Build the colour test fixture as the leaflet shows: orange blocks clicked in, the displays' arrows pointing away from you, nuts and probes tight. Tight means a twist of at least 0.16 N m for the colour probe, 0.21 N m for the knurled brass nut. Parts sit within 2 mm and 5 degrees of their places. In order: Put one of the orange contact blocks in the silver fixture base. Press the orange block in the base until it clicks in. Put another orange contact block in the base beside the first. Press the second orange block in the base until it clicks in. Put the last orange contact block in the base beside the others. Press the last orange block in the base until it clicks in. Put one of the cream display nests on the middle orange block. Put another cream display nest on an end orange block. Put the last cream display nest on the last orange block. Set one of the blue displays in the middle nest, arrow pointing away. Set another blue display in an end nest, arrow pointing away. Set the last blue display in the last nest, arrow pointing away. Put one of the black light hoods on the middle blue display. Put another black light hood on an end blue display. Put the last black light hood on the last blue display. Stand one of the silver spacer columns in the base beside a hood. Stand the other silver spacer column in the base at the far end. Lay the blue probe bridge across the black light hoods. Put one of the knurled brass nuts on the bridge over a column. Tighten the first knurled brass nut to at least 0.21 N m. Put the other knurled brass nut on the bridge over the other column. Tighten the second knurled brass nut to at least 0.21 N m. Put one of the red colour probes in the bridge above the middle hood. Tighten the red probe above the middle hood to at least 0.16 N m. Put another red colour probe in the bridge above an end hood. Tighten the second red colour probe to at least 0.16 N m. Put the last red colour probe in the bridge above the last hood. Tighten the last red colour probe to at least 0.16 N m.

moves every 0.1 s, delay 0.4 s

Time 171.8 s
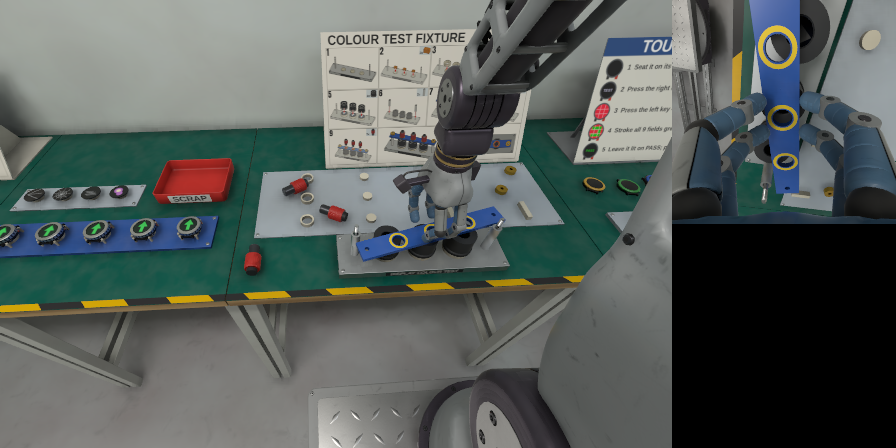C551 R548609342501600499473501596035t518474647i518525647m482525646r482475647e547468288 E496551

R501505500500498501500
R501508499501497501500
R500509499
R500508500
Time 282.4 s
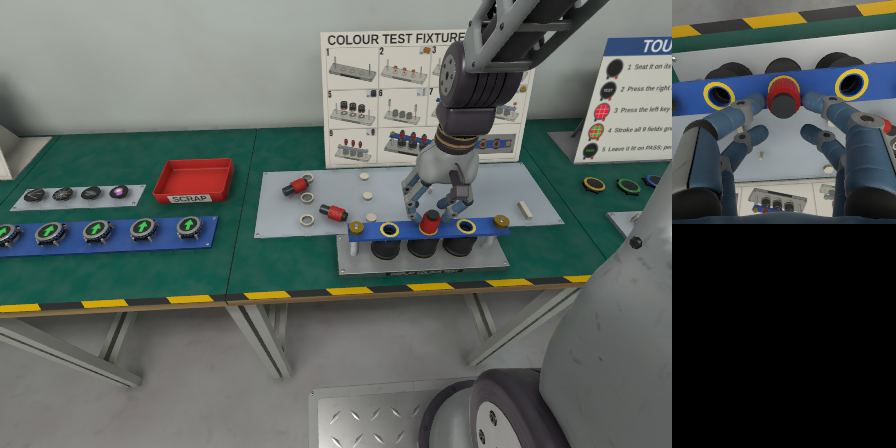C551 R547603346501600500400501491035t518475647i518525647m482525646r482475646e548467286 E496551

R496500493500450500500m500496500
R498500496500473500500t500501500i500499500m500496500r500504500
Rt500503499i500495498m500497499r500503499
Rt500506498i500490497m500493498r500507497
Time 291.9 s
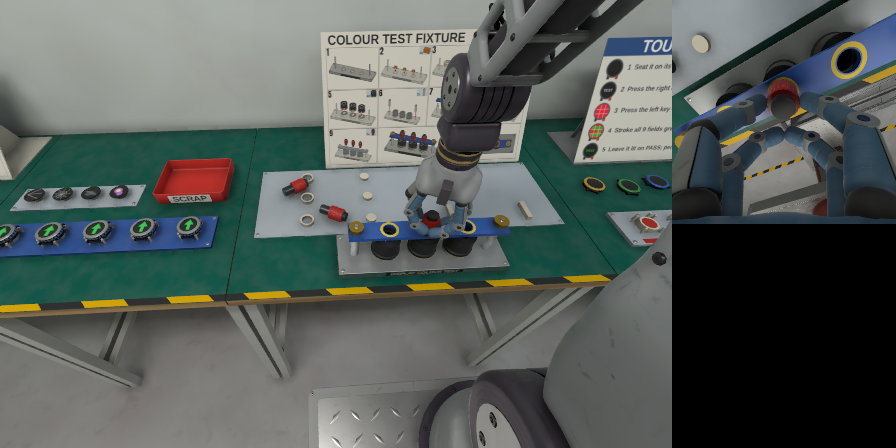C551 R546603338500600500592500461030t517477647i518522647m482508642r482492642e547465280 E496551

R494474504500493500500t500499500i500501500m500510502r500490502
R486479510500484500500t500500501m500508502r500492502
R478488516500474500500
R471495521500466500500m500503501r500497501
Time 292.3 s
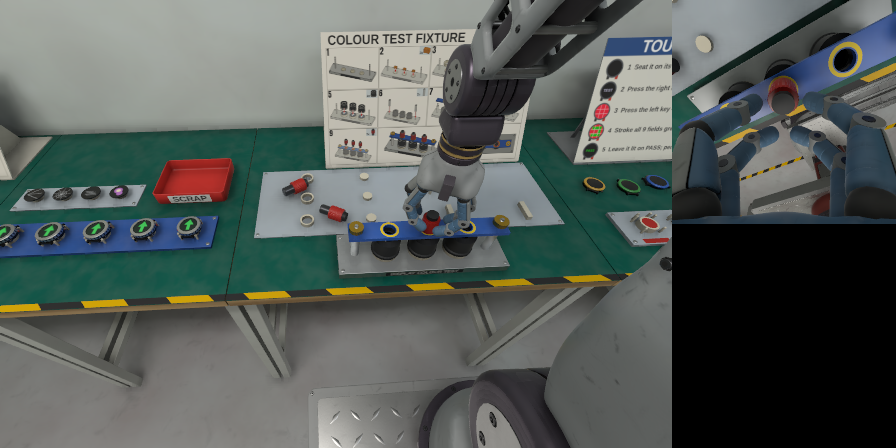C551 R546599338500600500593500462038t518472646i518526646m482517644r482483644e547464275 E496551

R467498524500460500500t500501500
R465500526500457500500
R465504526500457500500
R466514524500460501500
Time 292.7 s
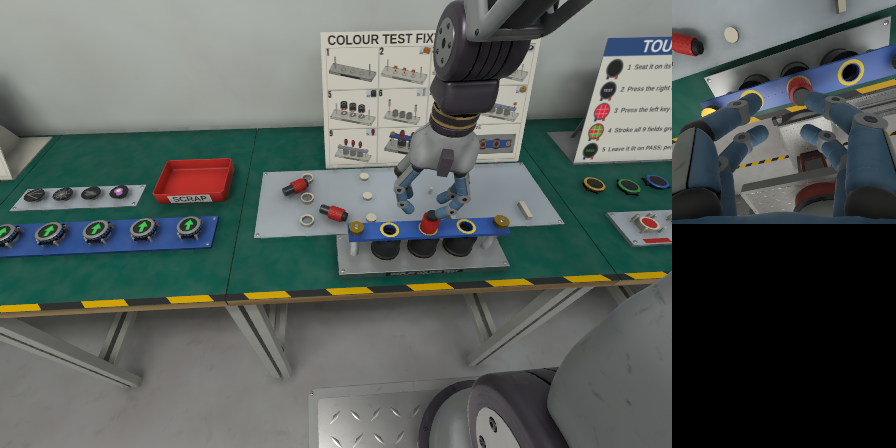C551 R541592342500600500599500485040t518472647i518528646m482525646r482475646e546464273 E496551

R470526522500464501500
R475537519500470501500
R479544515500475500500
R483542512501480500500
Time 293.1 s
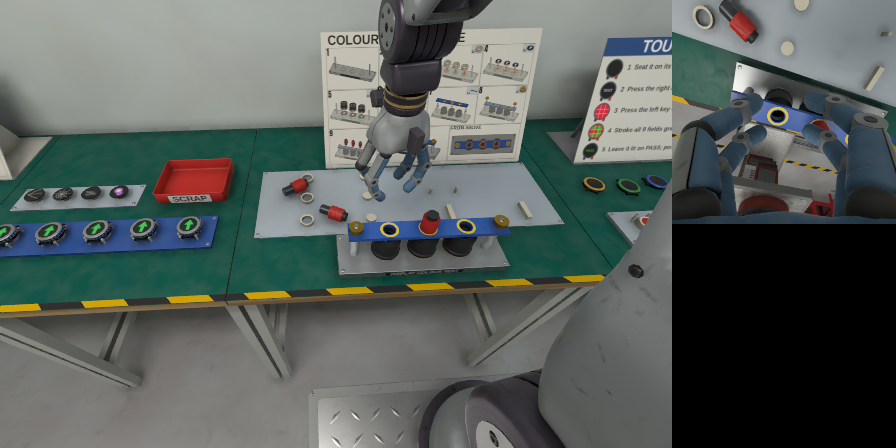C551 R526592353501600500589499546039t518473647i518528646m482527647r482473647e541466283 E496551

R487534509501484501500
R492523507500490501500
R495514504500495500500
hold
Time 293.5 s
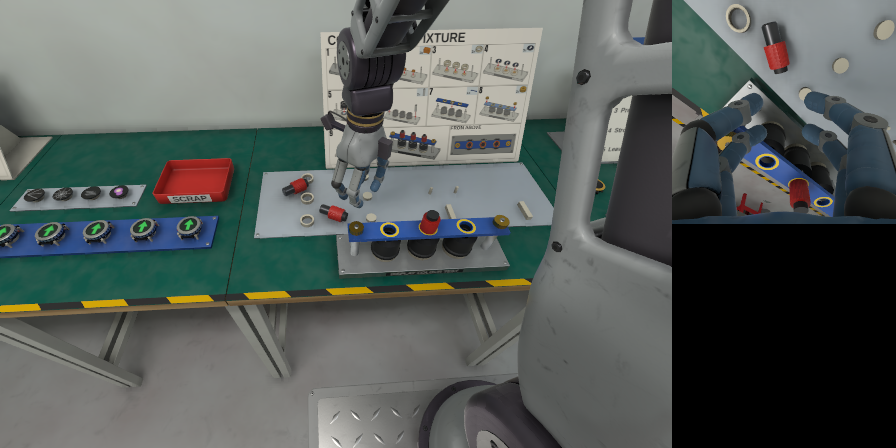C551 R514609362501600499555500583039t518473647i518528646m482527647r482473647e531476304 E496551

R500501500501499501500
hold
R500500499500500500500
hold
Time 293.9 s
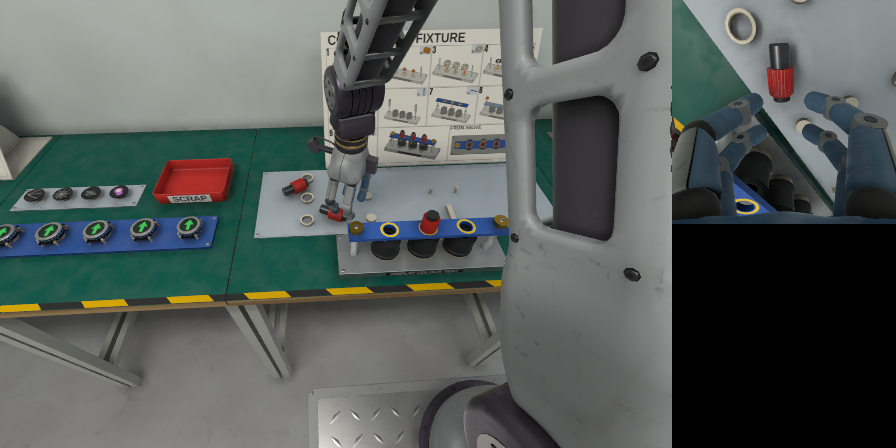C551 R510618365500600499544500590039t518473647i518528646m482527647r482473647e528480309 E496551

hold
R500505500
R500512499
R500519499
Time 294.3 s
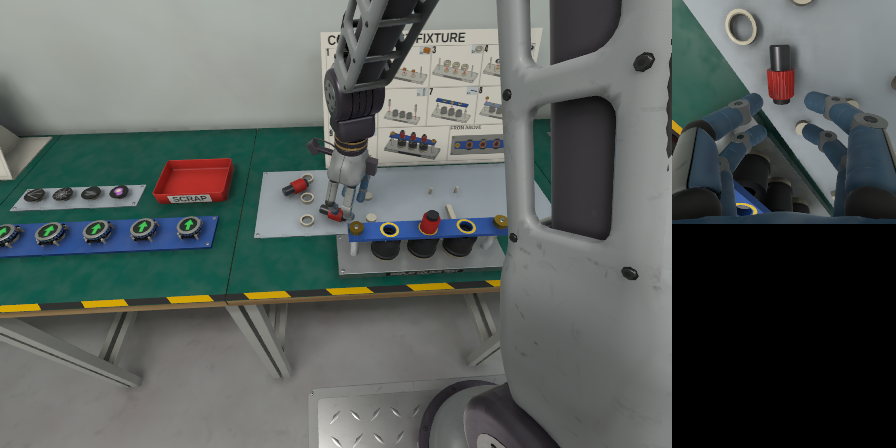C551 R510618364500600500543500590039t518473647i518528646m482527647r482473647e528480309 E496551

R501521498
R500517499
R500511500
R500506501
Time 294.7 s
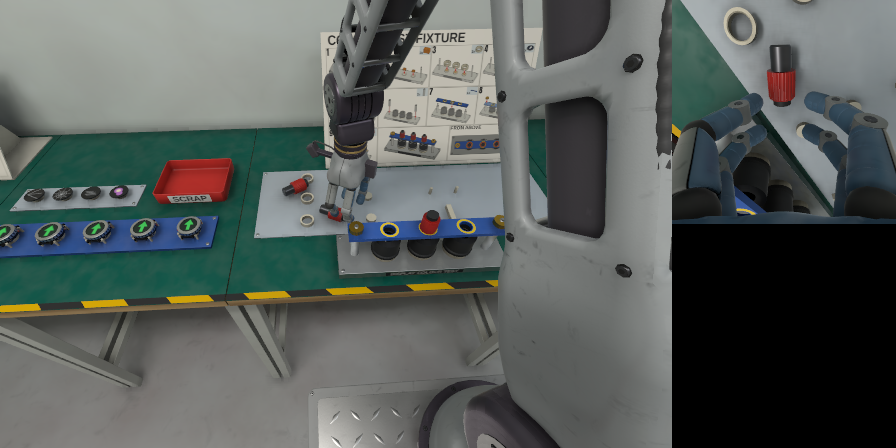C551 R510621364500600500543500590039t518473647i518528646m482527647r482473647e528481311 E496551

hold
R500500500
hold
Rt500503500i500499501m500498500r500502500
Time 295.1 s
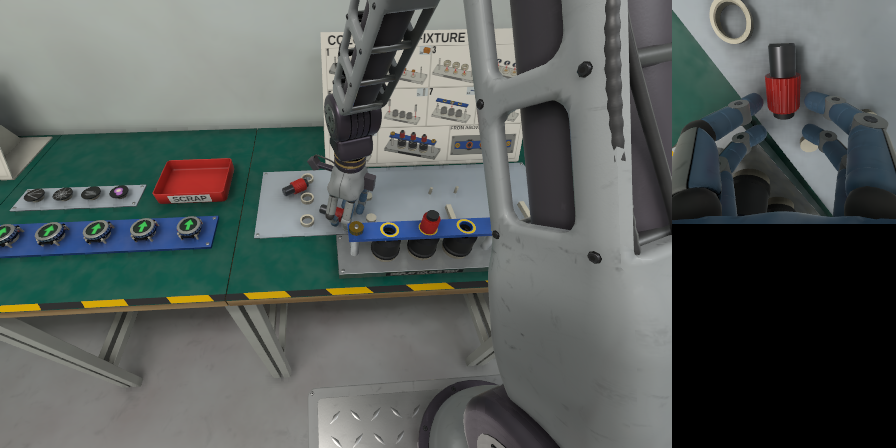C551 R510628364500600500543500590039t518473647i518528646m482527647r482473647e526485316 E496551

Rt500506500i500496501m500495500r500505500
hold
Rt500505500i500494500m500495500r500505500
Ri500494500m500496500r500504500
Rt500504499i500494498m500495499r500505499
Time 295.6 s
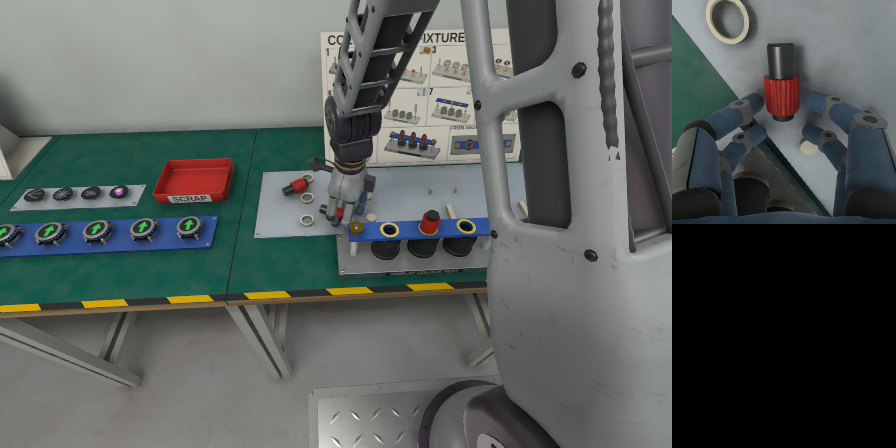C551 R510628364500600500543500590035t518476647i518527647m482525647r482475647e526485316 E496551

Rt500505498i500493497r500505498
Rt500507498i500492497m500495498r500505498
hold
hold
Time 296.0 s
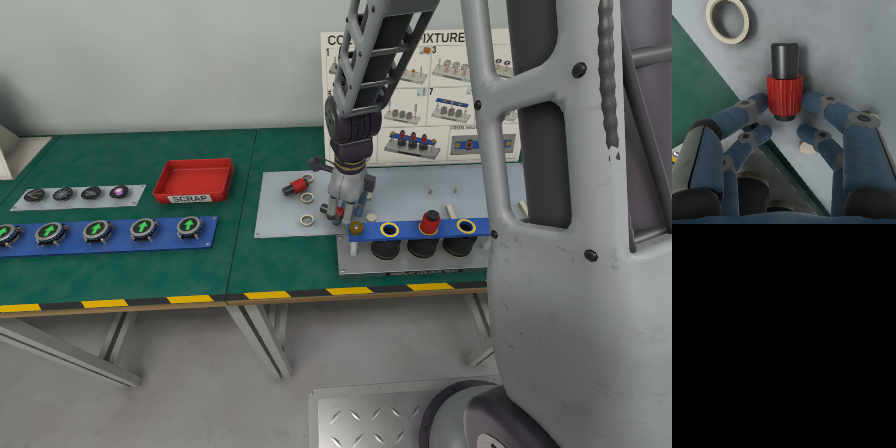C551 R510628364500600500543500590028t518479647i518523647m482520646r482480647e526485316 E496551

R498496501t500505498
R496491502t500504499i500494499m500501501r500499501
R495488502
R495487502m500502501
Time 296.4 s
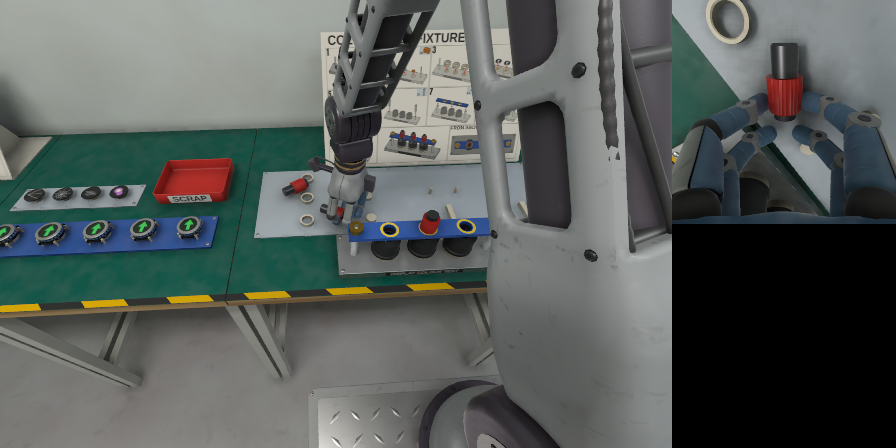C551 R510628364500600500543500590027t518480647i518523647m482515645r482485645e526485316 E496551

R495487502i500494499r500499500
R496490502i500495499
R497495501
R499498501
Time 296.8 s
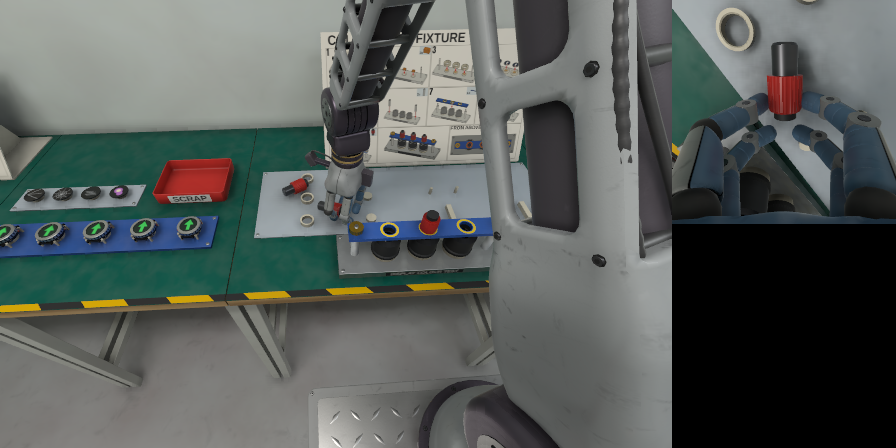C551 R508624365500600500543500590028t518480647i518523647m482516646r482484646e526483313 E496551

Rt500503499
hold
Rm500501500
Rr500499500
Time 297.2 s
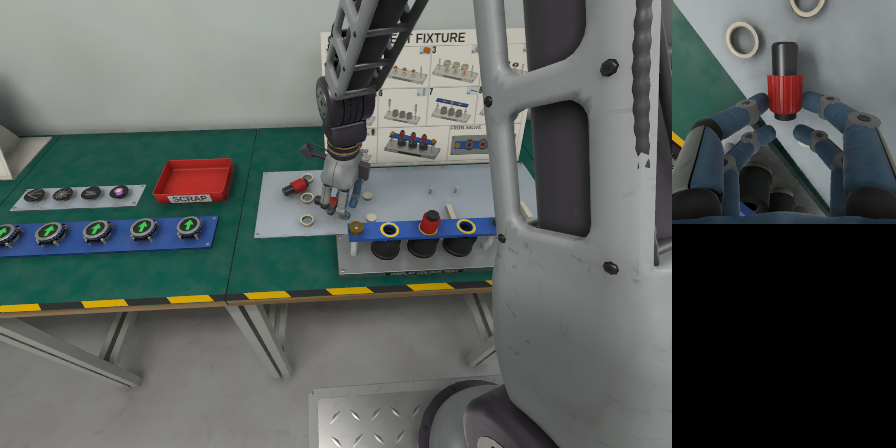C551 R507621365500600500543500590028t518480647i518523647m482517646r482483645e526482312 E496551

hold
hold
hold
hold
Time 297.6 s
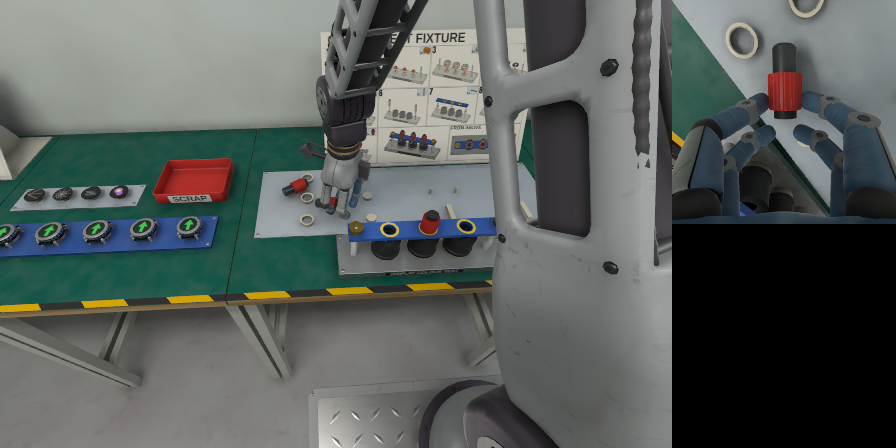C551 R507621366500600500543500590028t518480647i518523647m482517646r482483645e526482312 E496551

Rt500506498i500490497m500496499r500504499
Rt500510497i500485495m500490497r500510497
Rt500513495i500480493m500486495r500514495
Rt500513495
R500496499t500514495
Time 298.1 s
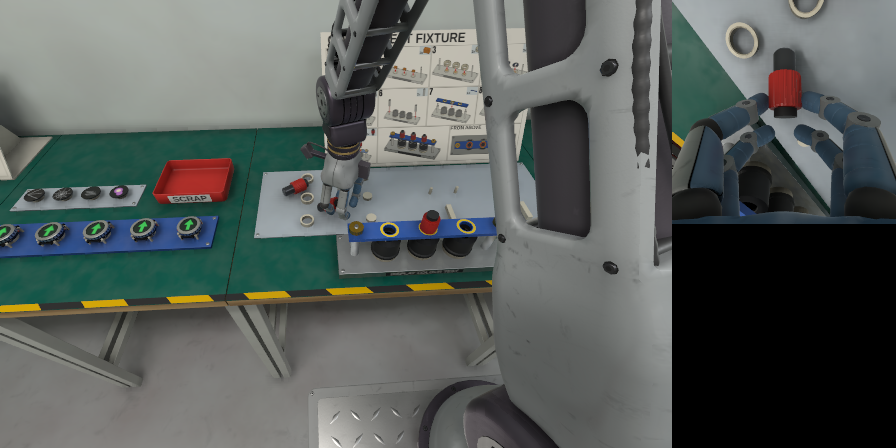C551 R507621366500600500543500590028t518480647i518523647m482518646r482482645e526482312 E496551

R501489499499499499500r500503499
R504478497498497497500
R507466492495495493500
R511455488493492489500
